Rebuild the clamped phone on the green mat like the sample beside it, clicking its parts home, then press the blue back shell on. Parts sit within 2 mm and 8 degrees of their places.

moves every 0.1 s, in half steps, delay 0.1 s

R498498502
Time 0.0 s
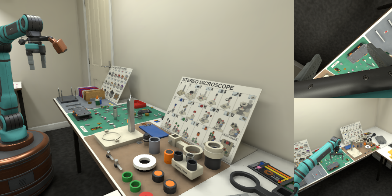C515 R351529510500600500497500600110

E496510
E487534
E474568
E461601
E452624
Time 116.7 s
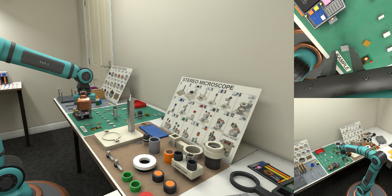C515 R417595494499600500597501526030

hold
R502500494500502500500
hold
hold
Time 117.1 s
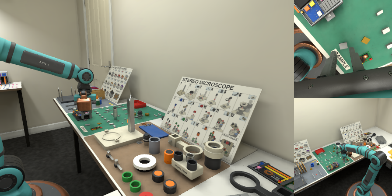C515 R418595493499600500597501525030

hold
R500514498
R500530498
R500542500
R498542500
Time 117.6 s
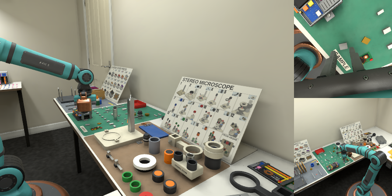C515 R418597493499600500597501524030

R498536500
R499528498
R499520498
R499514498
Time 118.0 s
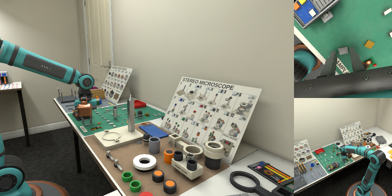C515 R418603493499600500597501524030

hold
hold
R500500500
hold
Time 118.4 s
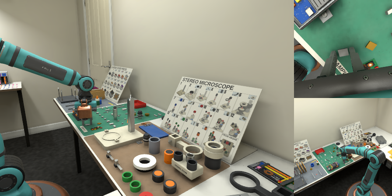C515 R418605493499600500597501524030

hold
R500498498500502500497
hold
R499498498500500500497
hold
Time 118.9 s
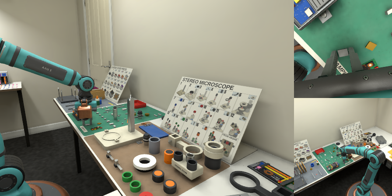C515 R419605493499600500597501524027

R498498500500500500497
hold
R500498500500500500497
hold
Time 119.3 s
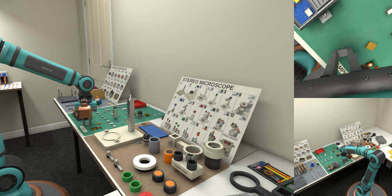C515 R418605493499600500597501524022

R500488498
R499472498
R494448507500498498500
R486422525500494498500
R470420556500488500500
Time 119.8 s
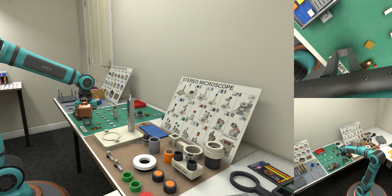C515 R418602493499600500597501524022

R451438597500480500500
R434466629499474502500
R424486649502470501500
R422494651502468501500
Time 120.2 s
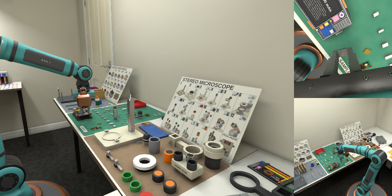C515 R413592505500600499595500532022

R425498645504470501500
R435500626504472502500
R445502605501478503500
R455500580502482501500
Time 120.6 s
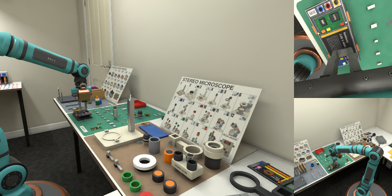C515 R402592527500600499589500547022

R466500559502488501500
R476498544502490501500
R484498530
R489500521
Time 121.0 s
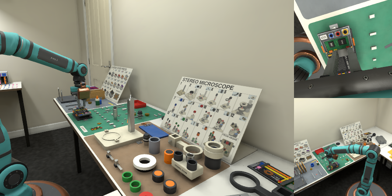C515 R396592538500600500584500554022

R490500515500496500500
hold
hold
hold
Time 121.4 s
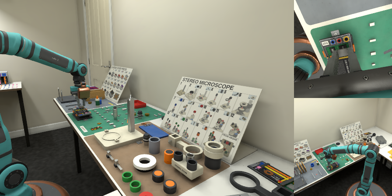C515 R395592541499600500583501556022

hold
R498506499500500500490
R498514499
R498520499
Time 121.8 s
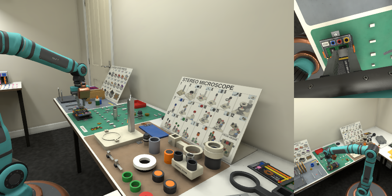C515 R394593541499600500583501556022

R498520499
R498516499
R498512499
hold
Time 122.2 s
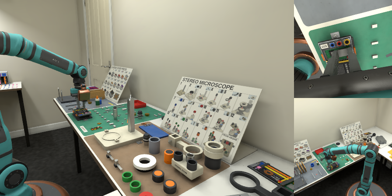C515 R394596541499600500583501556022

R498502499500500500510
R500500500500500500504
hold
hold
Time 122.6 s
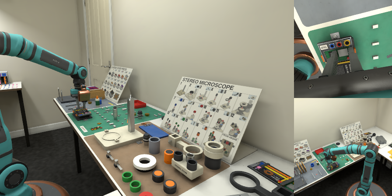C515 R394597542499600499583501556026

R499496497
hold
hold
hold
hold
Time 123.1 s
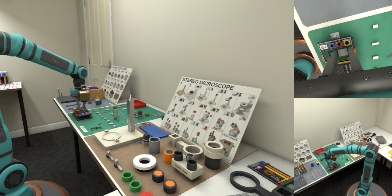C515 R394597541499600499583501556026

R501482498
R506468492500498500500
R528468466502488501500
R555478436502478501500
R583492404500466500500
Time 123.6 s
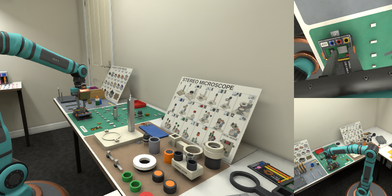C515 R395594540499600500582501557026

R601500383501460498500
R611506373501454498500
R614508368501454499500
R609510374499456499500
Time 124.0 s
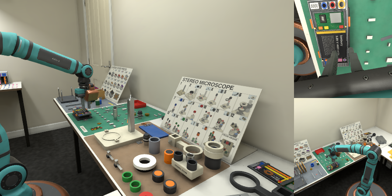C515 R409593525499600500570501571026

R599508383499460498500
R581506402499466498500
R565506421499472498500
R549504442499480498500
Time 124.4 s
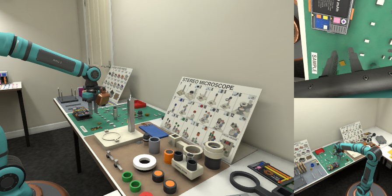C515 R425595508498600501553500585026

R537502456499484498500
R526500468
R519500475499492498500
R514500482499494498500
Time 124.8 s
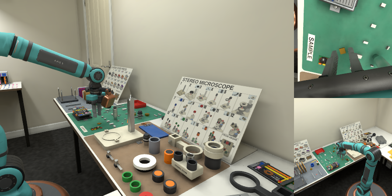C515 R431595500499600500544500590026

R509500487
hold
hold
hold
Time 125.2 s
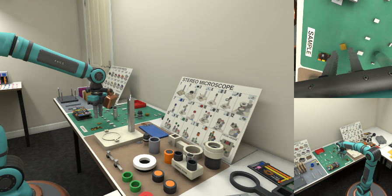C515 R433596498499600500542500591026

hold
R499514498
R499528498
R499540498
R499542498
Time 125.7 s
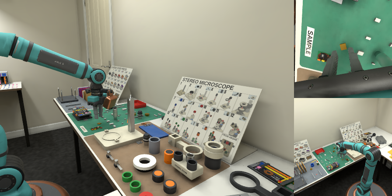C515 R434597497499600500542500591026

R500536500
R499528498
R499520498
R499514498
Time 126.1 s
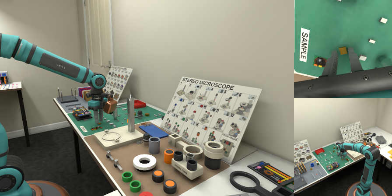C515 R434603497499600500542500591026

hold
hold
hold
hold
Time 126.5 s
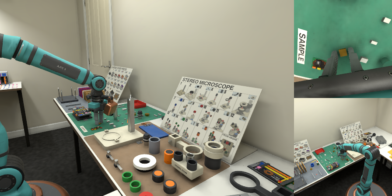C515 R434605497499600500542500591026

R497498499500500500497
hold
R497498499500500500497
hold
R499498498500500500497
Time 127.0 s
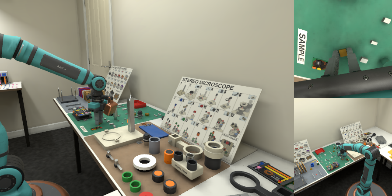C515 R434605497499600500542500591020

hold
R499498498500500500497
hold
R497494499
R497478499
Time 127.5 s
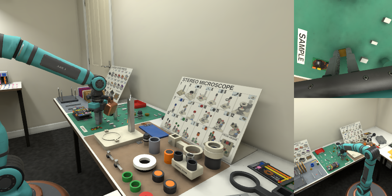C515 R434606497499600500542501591016

R496458502
R481430515500506500500
R459414536500514500500
R425426566500526500500
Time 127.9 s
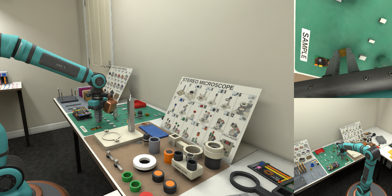C515 R433601498499600500542501591016

R394452592500536500500
R373478610500544500500
R363492618500548500500
R362498617500548500500
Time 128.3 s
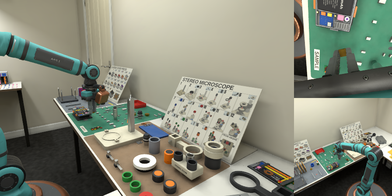C515 R420592510500600499556501583016

R369500612501546502500
R385500596501538501500
R407500579501532501500
R428500559501524501500
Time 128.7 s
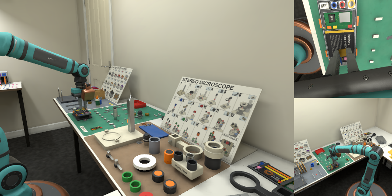C515 R401592527500600499574501567016

R447500545502518501500
R463500532502512501500
R473500523502508501500
R482500514502506501500
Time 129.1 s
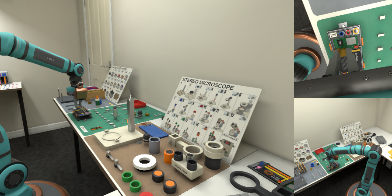C515 R391592535500600499581501558016

R486498510
hold
hold
hold
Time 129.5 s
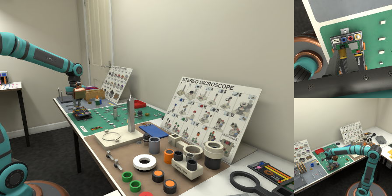C515 R389592537499600500583501556016

hold
R498508499500500500492
R498516499500500500492
R498520499500500500492
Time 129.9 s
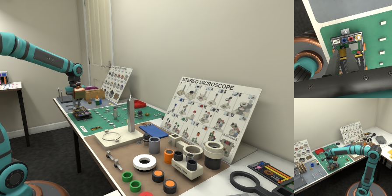C515 R389593538499600500583501556016

R498518499
R498514499
R500510500
R500506500
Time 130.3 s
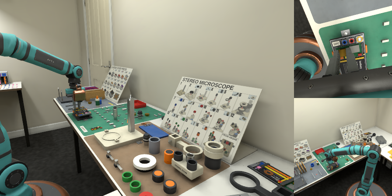C515 R388596538499600500583501556016

R500502500500500500510
R499500497500500500504
hold
hold
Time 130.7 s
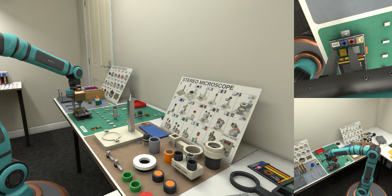C515 R388596538499600500583501556020

hold
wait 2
R498480499
R500458500
R504424498
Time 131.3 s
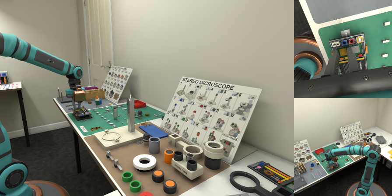C515 R388595538499600500583501556020

R516398494500500500503
R551394479
R591406465
R627438451
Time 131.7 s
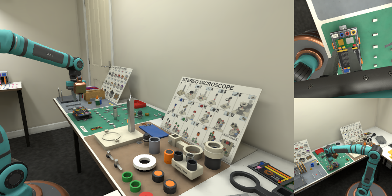C515 R392582536499600500583501556023

R650466442
R664486437
R668496435501502498504
R670500434
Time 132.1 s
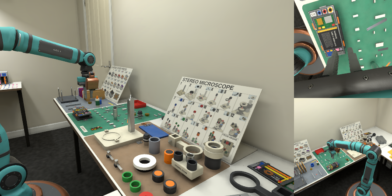C515 R414576528498600500583501556023

R670500434499500497504
R670500433
R670500433
R670502434
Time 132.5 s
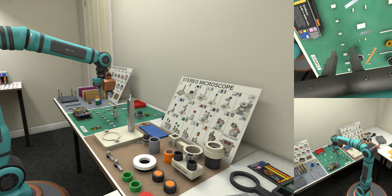C515 R440576519499600500583501556028

R670502434498500499503
R670502434
R670502434
R667502435
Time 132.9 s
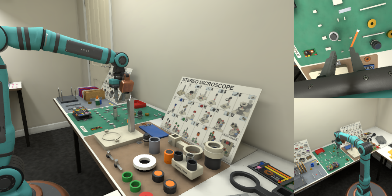C515 R466576509498600500583501556031

R664508437499502497504
R642534444
R615562455
R573578470
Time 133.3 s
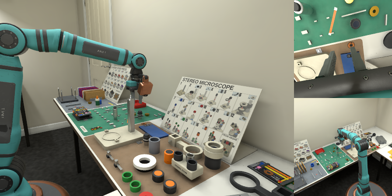C515 R490578500499600500583501556035

R540580483501500498503
R514568493
R502554497
R499538497
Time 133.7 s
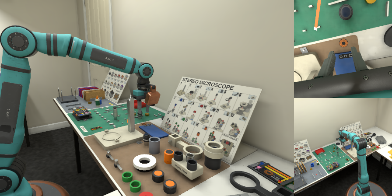C515 R497590498499600500583501556038

R498528499
R498520499
R498514499
hold
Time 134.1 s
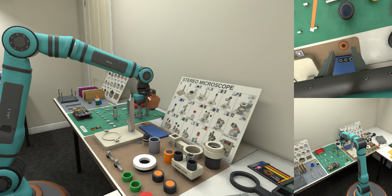C515 R497595498499600500583500555038

hold
hold
hold
R498514499
R498530499
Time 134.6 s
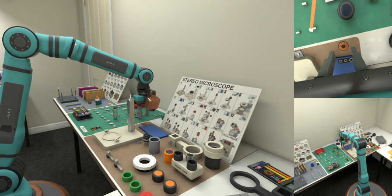C515 R497596498499600500583500555038

R498544499
R498546499
R498538499
R498530499
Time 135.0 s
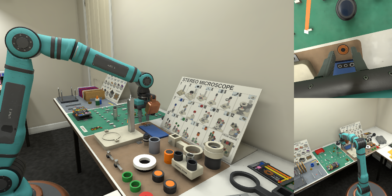C515 R497603498499600500583500555038

R498520499
R498514499
hold
hold
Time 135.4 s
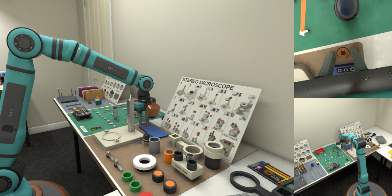C515 R497606498500600500583500555038

hold
R498504499499500502497
hold
R497504498499500502497
R497504498
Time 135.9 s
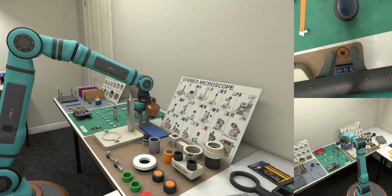C515 R497606498500600500583500555035

R497504498499500502497
hold
R497504498499500502497
hold
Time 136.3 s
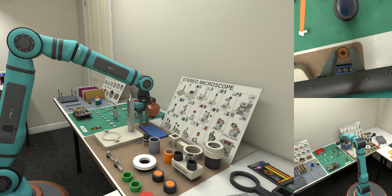C515 R497606498500600500583500556030

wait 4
R497486498
R497464498
R497424498
R494386501
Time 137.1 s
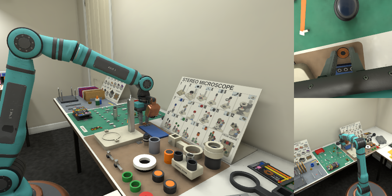C515 R497605498499600500583501556029

R479358513
R458350530
R423376557
R389412580500498500500
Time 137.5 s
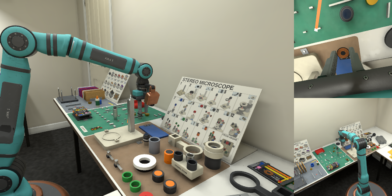C515 R495587499499600500583501555029

R363454594
R347482595
R339502589
R331514581
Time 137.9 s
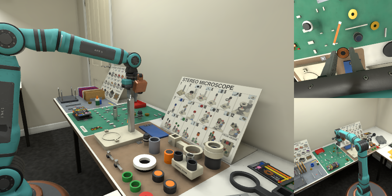C515 R478576512500600499583501556029

R323522569
R319528556
R318534541
R317540528
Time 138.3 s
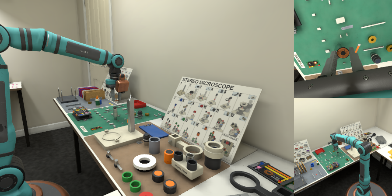C515 R452579524500600499583501556029

R320544516502500501500
R331546506
R355542501
R381536497
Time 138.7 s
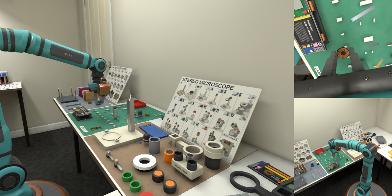C515 R425585528500600499583500556029

R411526495
R433520496
R452514496
R466510496
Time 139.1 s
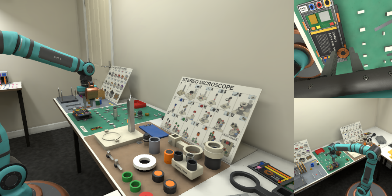C515 R409590527500600500583500556029

R475504498
R482502498
hold
hold
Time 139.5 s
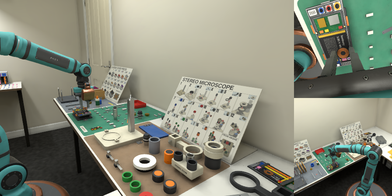C515 R405591527499600500583501556029

hold
hold
R498508499500500500490
R499518497500500500490
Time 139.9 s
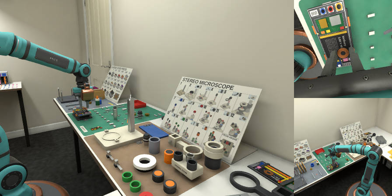C515 R404592527499600500583501556029

R498524499500500500490
R499522497
R498516499
R498512499
